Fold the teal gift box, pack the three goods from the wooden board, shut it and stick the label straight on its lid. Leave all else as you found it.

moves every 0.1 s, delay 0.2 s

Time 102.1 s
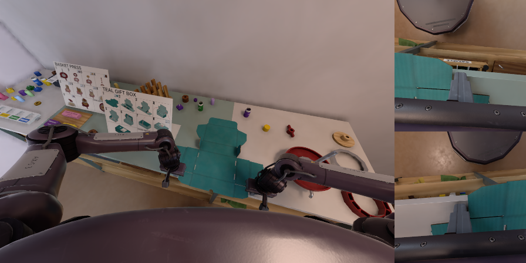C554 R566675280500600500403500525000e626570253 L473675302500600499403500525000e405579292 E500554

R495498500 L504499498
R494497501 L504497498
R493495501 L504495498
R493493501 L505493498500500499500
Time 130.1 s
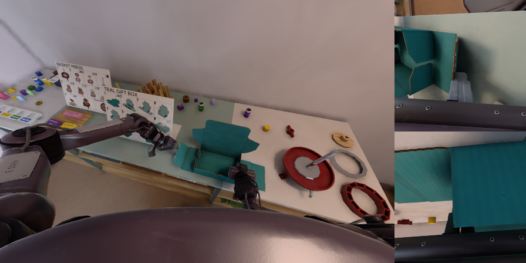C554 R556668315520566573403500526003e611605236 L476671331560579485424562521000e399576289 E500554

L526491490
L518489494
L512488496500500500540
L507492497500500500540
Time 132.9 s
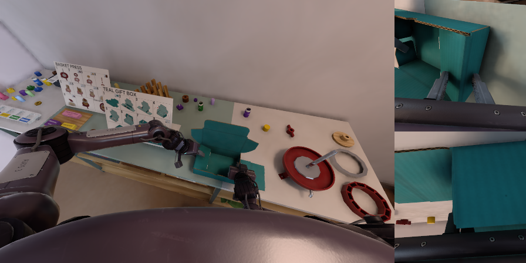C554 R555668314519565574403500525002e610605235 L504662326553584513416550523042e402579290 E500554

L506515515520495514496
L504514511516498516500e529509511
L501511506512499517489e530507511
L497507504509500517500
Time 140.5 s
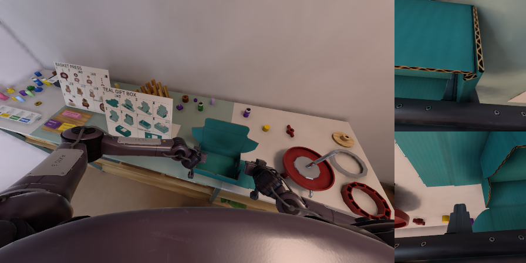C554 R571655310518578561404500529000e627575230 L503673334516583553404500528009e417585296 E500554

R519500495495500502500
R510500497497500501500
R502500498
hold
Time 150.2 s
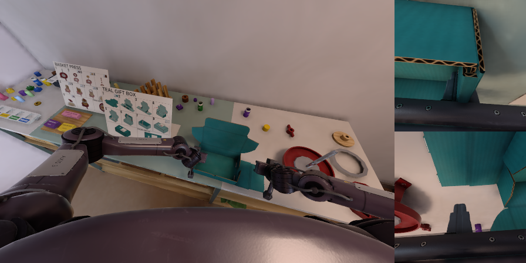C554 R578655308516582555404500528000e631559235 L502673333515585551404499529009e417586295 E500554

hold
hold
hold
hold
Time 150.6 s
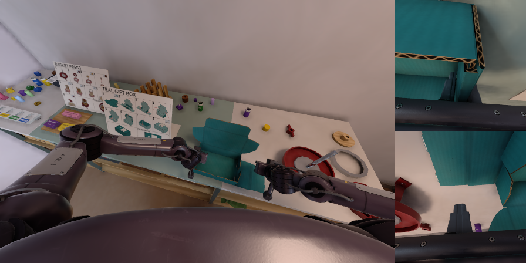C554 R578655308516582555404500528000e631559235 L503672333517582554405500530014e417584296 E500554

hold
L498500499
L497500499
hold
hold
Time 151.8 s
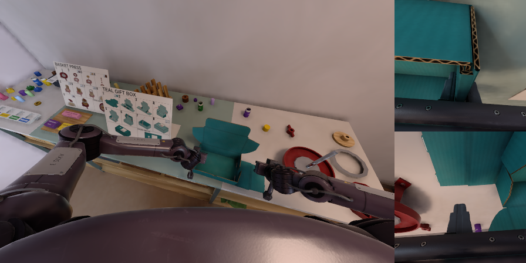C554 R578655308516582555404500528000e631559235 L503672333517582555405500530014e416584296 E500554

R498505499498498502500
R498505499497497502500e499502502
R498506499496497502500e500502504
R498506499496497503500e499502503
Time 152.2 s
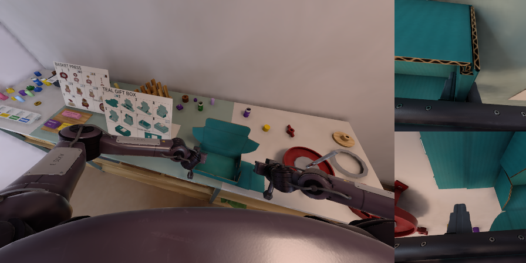C554 R578657308512584553403498525000e631560234 L503672333517582555405500530014e416584296 E500554

R499507498495497503500e500502503
R499508496494497502500e500504504
R500508495494498502500e499504504
R502508495493498503500e499502505
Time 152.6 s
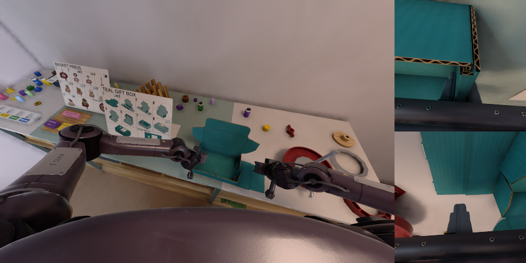C554 R577660308506588547402496521000e631560236 L503672333517582555405500530014e416584296 E500554

R503507494492498503500e500502504
R505506493492499502500e500501505
R506505491491500502500e500501505
R507504491491501502500e499502505
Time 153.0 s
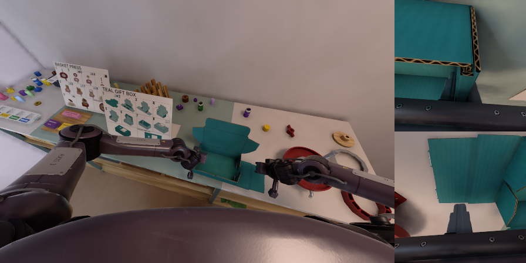C554 R578664306501593537402494519000e630561237 L503672333517582555405500530014e416584296 E500554

R508503490491501501500e499501506
R509502490491501501500e499500506
R510500490491502501500e500498505
R510499490491502500500e500500505
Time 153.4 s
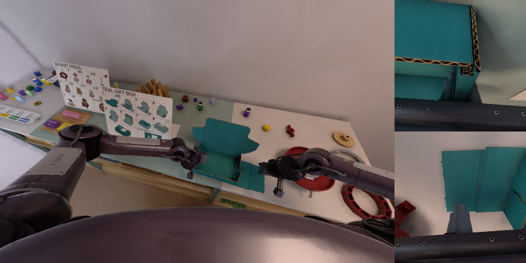C554 R582666302499597524402494521000e630560239 L503672333517582555405500530014e416584296 E500554

R510498490492503500500e499500505
R509498490492503500500e500500505
R509497491493503500500e499500505
R507497492494503500500e499500504
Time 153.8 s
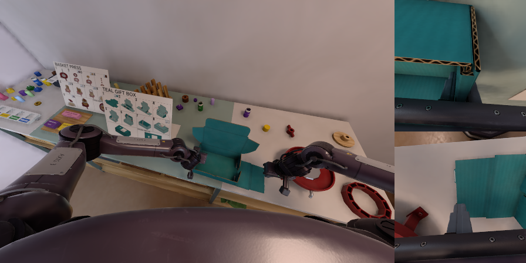C554 R587666298499599511403496525000e630559241 L503672333517582555405500530014e416584296 E500554

R507497493495502499500e499501504
R505497494496502499500e499501505
R503497496497502500500
R502498497498501500500
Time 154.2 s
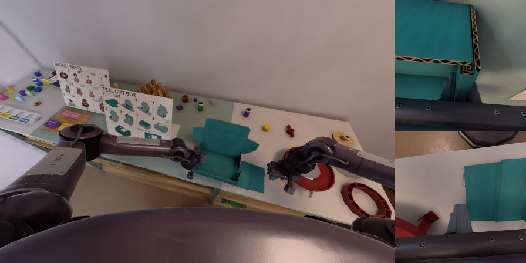C554 R590665294500600502404500529000e630558242 L503672333517582555405500530014e416584296 E500554

hold
hold
R499500499 L499500499500500500486
R499507499 L500501499
R498515499 L500502499
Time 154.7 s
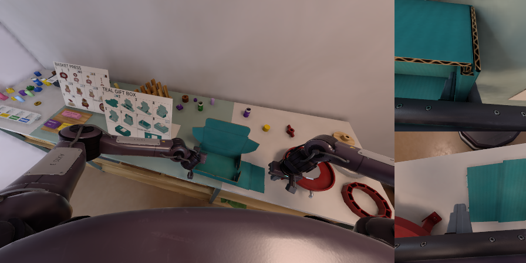C554 R591664294500600500405500530000e630558242 L503672333517582555405500530014e416584296 E500554

R498518499 L500503499
R498516499 L499504499
R499510499
L499504499
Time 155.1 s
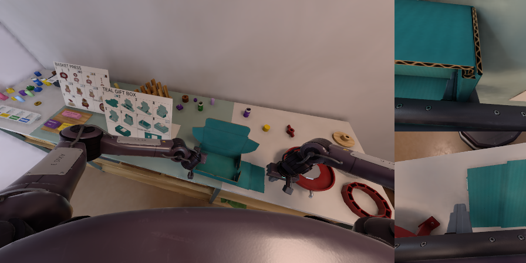C554 R591670294500600500405500530000e630561244 L503672333517582554405500530009e417584296 E500554

hold
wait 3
R499498500
hold
hold
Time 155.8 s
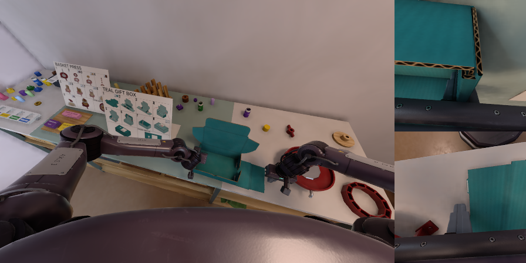C554 R591673294500600500405500530000e630562245 L503672333517582555405500530009e417584296 E500554

hold
R498504500
R497508501
R496507501
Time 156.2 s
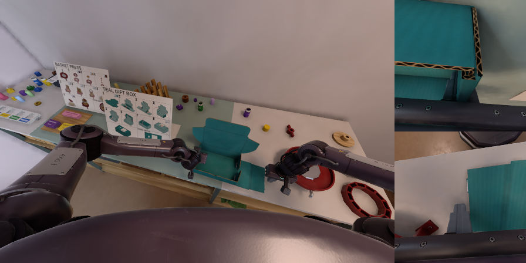C554 R591673294500600500405500530000e630562245 L503672333517582555405500530009e417584296 E500554

R496505500
R494502500
R492500501
R492498502
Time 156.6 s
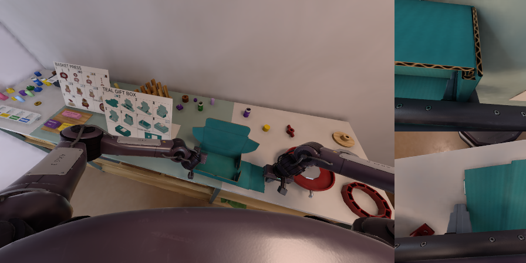C554 R590676295500600500405500530000e629564247 L503672333517582555405500530009e417584296 E500554

R492497502
R492493503
R492489503
R492487502
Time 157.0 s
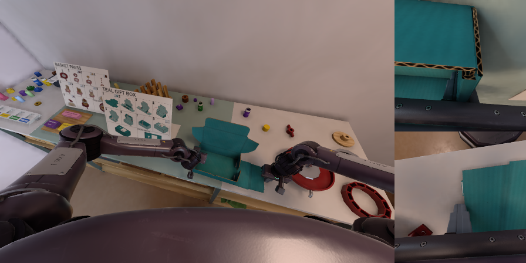C554 R588675295501600499405501530000e628565249 L502672334517582555405499530009e416584296 E500554

R492486503
R490485503
R489485504
R487486504 L501504497
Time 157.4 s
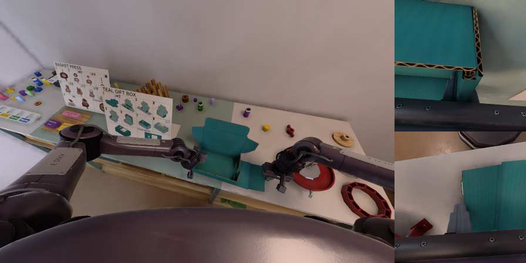C554 R587670295501600499405501530000e629564248 L502672334517582555405499530009e416584296 E500554

R488489504
R498495501
R509503497
R514517495
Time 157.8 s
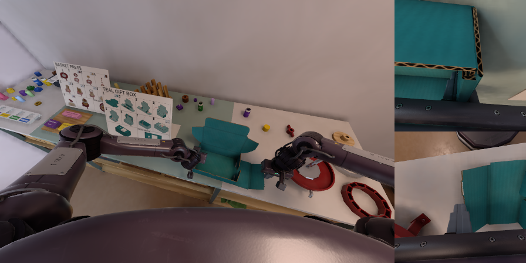C554 R584665296501600499405501530000e629563249 L503672334517582555405499530009e417584296 E500554

R513527495
R508523497
R502513499
hold
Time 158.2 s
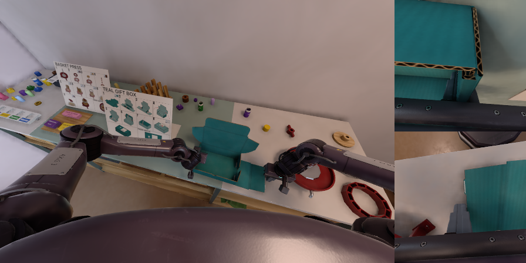C554 R590673295500600500405500530000e629563246 L503672333517582555405499530009e417584296 E500554

R498500499
hold
hold
R495500501501500504500
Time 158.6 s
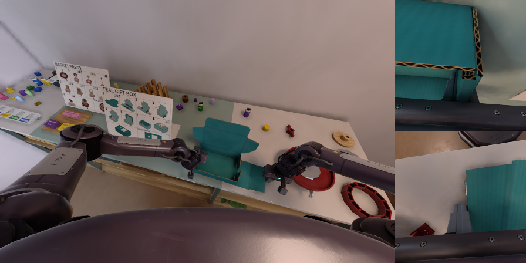C554 R590675295500600500405500530000e629564247 L503672333517582555405500530009e417584296 E500554

R491500502502500508500
R490497503505500515500
R487493503507500521500
R484490504508500524500
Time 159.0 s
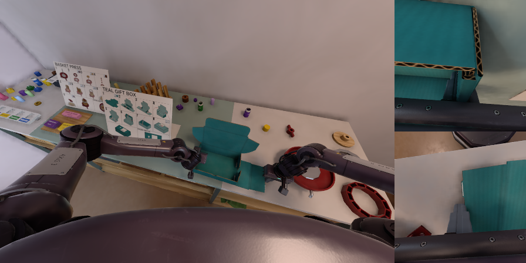C554 R588676295492600502405491530000e629563246 L503672333517582555405500530009e417584296 E500554

R481489506508499525500
R478488507508499524500
R476487508508499522500
R476490507506500516500
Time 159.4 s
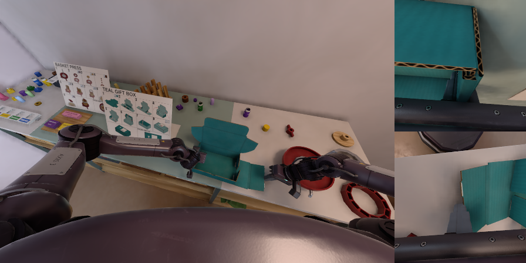C554 R584672297459591512414458528000e631556238 L501673334517582555405499530009e416584296 E500554

R481493505503500509500
R484501504501500504500
R487510503
R487513503
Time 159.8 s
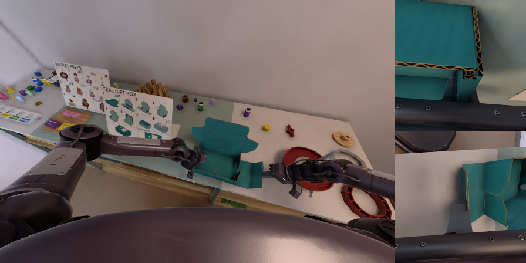C554 R577668299442580518424440524000e631555237 L502672334517582555405499530009e417584296 E500554

R486515503
R493508502
R495501500
R495493500
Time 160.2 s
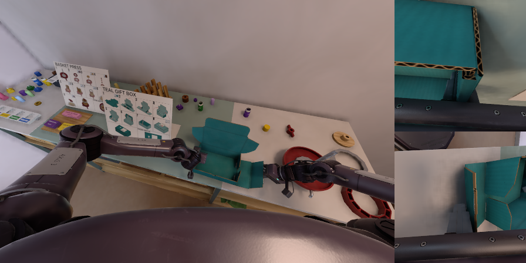C554 R572673300442579518425439524000e630560240 L503672333517582555405499530009e417584296 E500554

R493487501
R491484502
R489484503
R487485503
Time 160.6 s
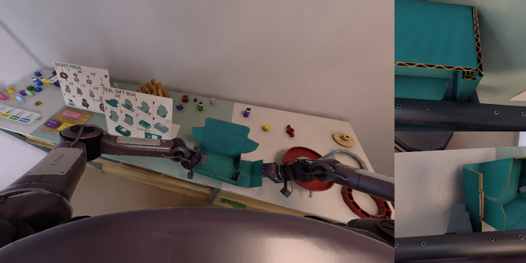C554 R570670301442579518424439524000e630559240 L503672333517582555405500530009e417584296 E500554

R488487503500500501540
R492492502500500501540
R496496500500500500540
R499499499500500500540
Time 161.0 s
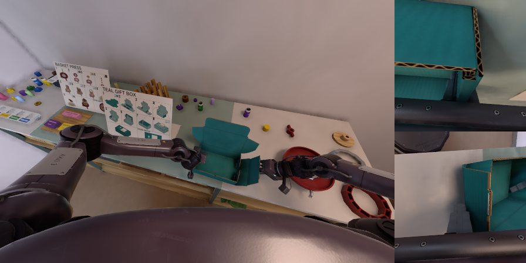C554 R566664302441579518425439524000e631558239 L503672333517582555405500530009e417584296 E500554

R499500499501500500535
hold
R499499499
hold
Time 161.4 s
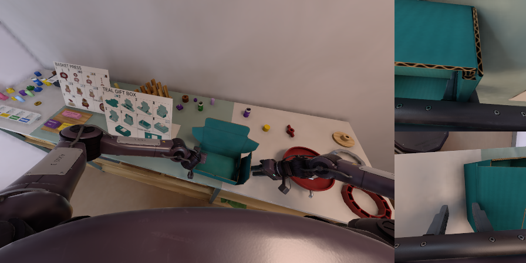C554 R566664302441579519425439524047e631557239 L503672333517582555405500530009e417584296 E500554

R498498500
R492494502
R484491504
R479490506
R477491507
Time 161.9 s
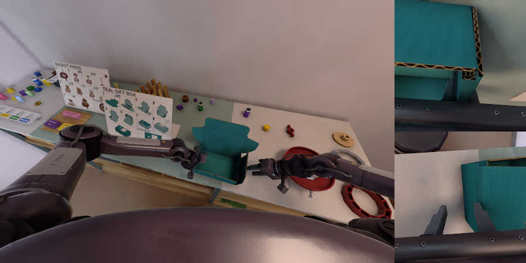C554 R564663303442579519425439524048e631557239 L503672333518582555405500530009e416584296 E500554

R476494506
R476496506
R481498505
hold
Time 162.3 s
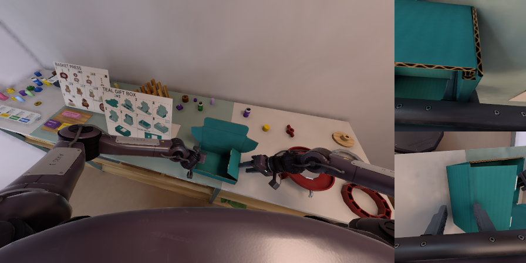C554 R555660306442579519424439524046e630560242 L502672334518582554405500530009e416583296 E500554

R497501500
hold
hold
hold
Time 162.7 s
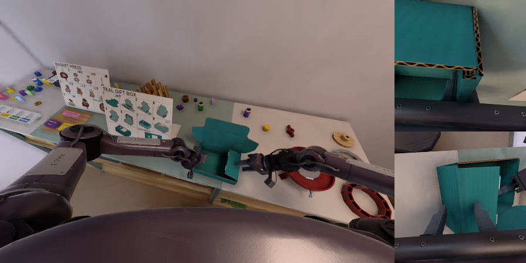C554 R552659307441579519425438523048e630562243 L503673334517582555405499530009e417584296 E500554

hold
hold
R494503505505505496500
R490505511510510491500e499503506
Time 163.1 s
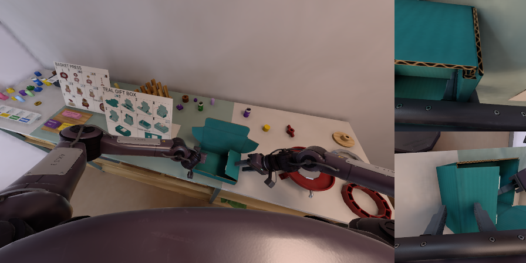C554 R552659307441579519425438523048e630562243 L503673333517582554405499530009e417584296 E500554

R493507514512511486500e497508509
R499509516512511481493e497514510
R504512514512511478500e493520515
R505514516513510477487
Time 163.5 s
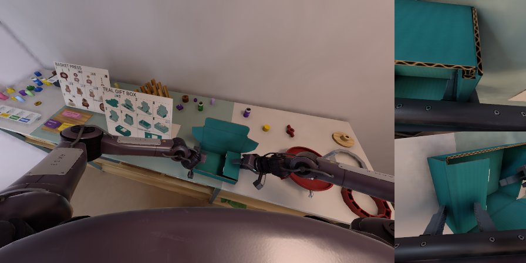C554 R549661312458583537419447525048e630563245 L503673334516582554404499529009e417584296 E500554

R506515515511507477500
R503514513509505477492
R503514510504503478500
R501513506500501480493
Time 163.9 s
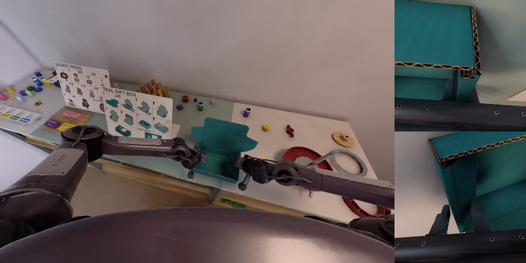C554 R552666318493584554408474529032e626573252 L502673334515582555404499528009e417585296 E500554

R503509503497500481500
R503505500496499485474
R505504499498499491500
R507504499
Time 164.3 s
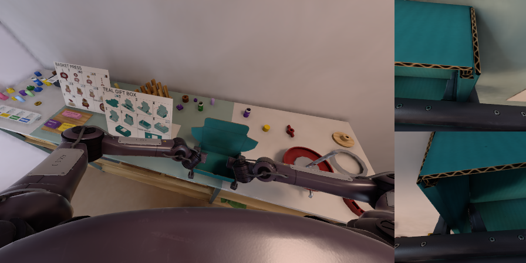C554 R554669319520582554405503531028e618585260 L503673334515582555404499528009e418585296 E500554

R507505499498501498500
R507506499498502500500
R505506499499502501500
R504506499499502500500e500501502
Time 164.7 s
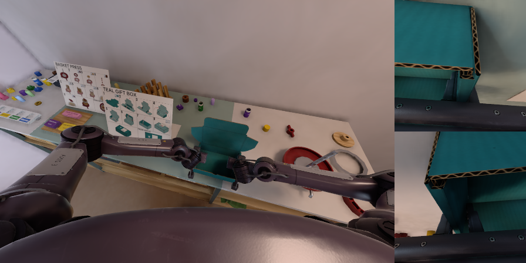C554 R554669319518581555404502529020e619584261 L503673334516582555404500528009e418585296 E500554

R501505499499501499500
R500504500499502499500
hold
hold
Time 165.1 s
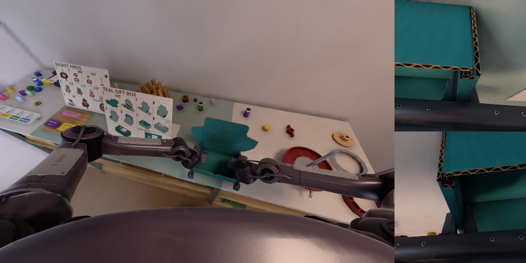C554 R555669319516582555404500529009e620581261 L502673334515582555404499528009e417585296 E500554

R500507500499502500508
R500511500
R500513500
R500516500
R500517500500502499508
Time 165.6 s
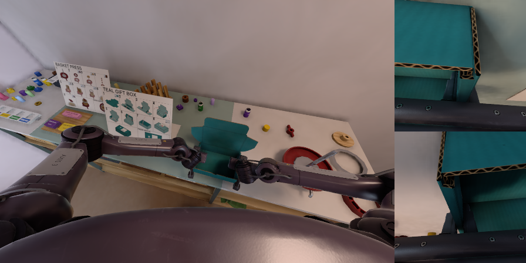C554 R555669319517582555404500529009e620582261 L502673335515582555404499528009e418585296 E500554

R500512500500501499500
R499510499
R499511500
R499513500
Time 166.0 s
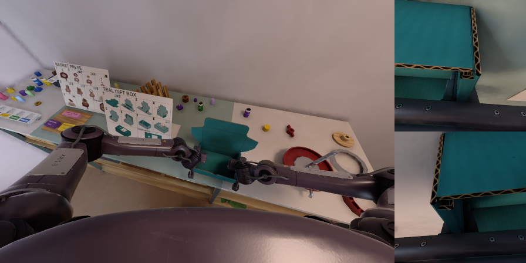C554 R555673319517582555405500530010e619583262 L502673334515582555404499528009e417585296 E500554

R500514500
hold
R500513501
hold
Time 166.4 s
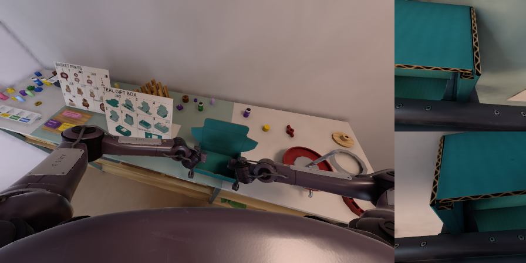C554 R556674319516583553405499530010e619584261 L503673334515582555404499528009e418585297 E500554

hold
R499509500502500498516 L502502497500502500517
R499505500501500499500 L501501497500501500500
R499501500 L500500498
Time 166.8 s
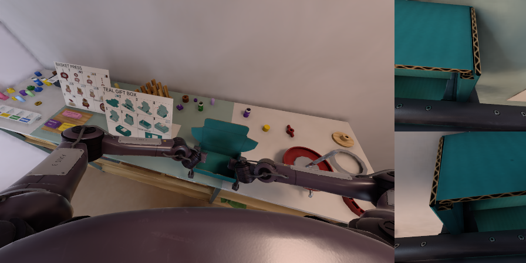C554 R556674319516583553405499531010e619584261 L503673335516582555404499528009e418585297 E500554

R499497500502500500500 L499499499500500500500
R499496500 L499498499
R499495501502500499500 L499496499
R499485500501500499500 L499486499500501500500
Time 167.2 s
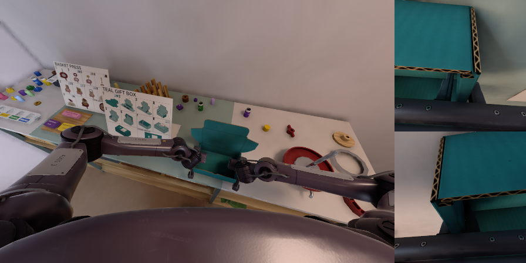C554 R555673318516584551405499530021e619584259 L502672333515583554404499528026e417585295 E500554

R499475498499499500500 L499475498499501500500
R499471494496496500500e501502493 L496471494496503502500e495493501
R499471490493493501500e499503498 L494472490492506503500e497491503
R500471487490491501500e498502503 L492472490490508504500
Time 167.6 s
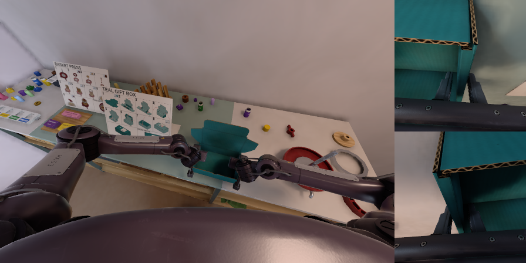C554 R555667318515584552404499530026e620584257 L502666333515583554404499529026e415584295 E500554

R501470486488489500540e498497509 L490472489488509505540
R496473488489485500540e499489513 L490475488489511505540
R490479491491481499540e501485516 L490480488492513505540
R482487495493475498540e499487517 L490487489495517504540
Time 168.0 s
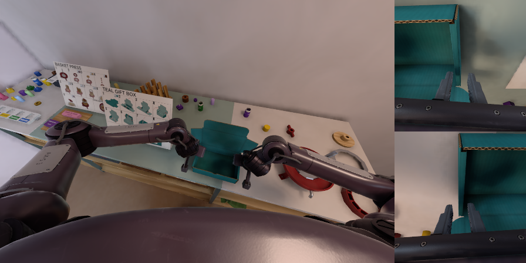C554 R555654313507591542401501516026e620583258 L499654329516590539408499540026e414579297 E500554

R474493500496470498534e496495514 L491493490497521503540
R470497502498467499500 L492496490498522501540
R469498502498467499500e492502514 L491498490498522501540
R470497502498467499500e490498519 L491498491499522501540
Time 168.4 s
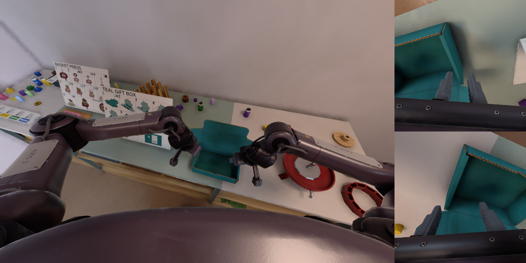C554 R547647311495594533402503479075e620578264 L495648324519594527422498562026e409573296 E500554

R470496502498467499500e488499521 L491497491499522501540
R471497501498467499500e488496523 L491497490499522502500
R471498501499466499500e485492526 L491497490499522502500
R472497502499466499500e483489528 L491497490498522501500
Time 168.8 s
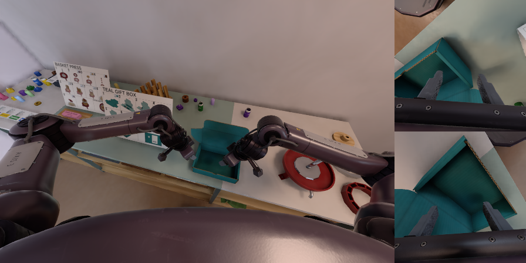C554 R534646313482595524425503433080e616578271 L492647321525595518447498585066e403571293 E500554

R472496501498467499500e480486530 L491497490498522501500
R473496501498467499500e477487529 L490497490499522502500
R473497501499468499500e474485529 L490497490499521502500
R482498500499479499500e481488520 L494498493499514501500
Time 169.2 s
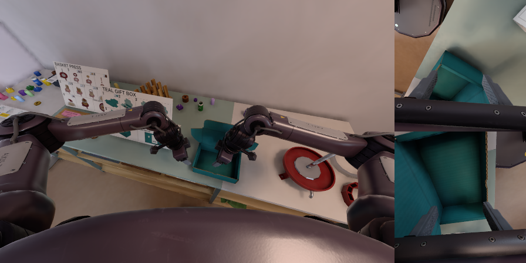C554 R522645314475596510468501405080e608573283 L488645317527596507479499598080e400568292 E500554

R494498499500492500500e492493508
Re499498501 L500500498500501500500
hold
R501500499500500500500
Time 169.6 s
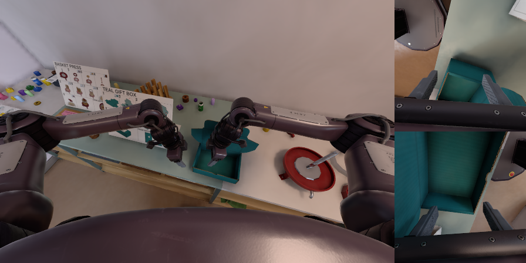C555 R514644314474597500500500400080e602568291 L486645314526597500500500600080e399566291 E500554

hold
hold
B500502500
L500499499 B501505499
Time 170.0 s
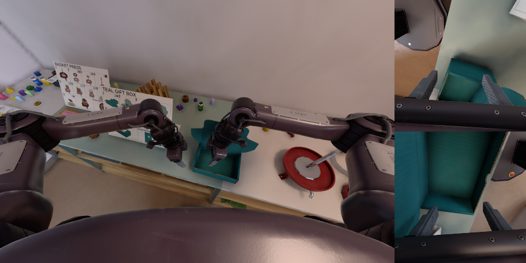C554 R514644314474597500501500400080e601568291 L485645314526597500500500600080e399566291 E500554

B501509499
B501513498
B502518498
B503522497
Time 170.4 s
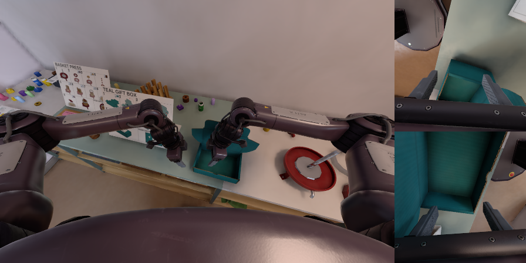C554 R514645314474597500501500400080e600568291 L485645314525597500500500600080e397566291 E500554

B503526496
B503529496
B504533496
B505537495
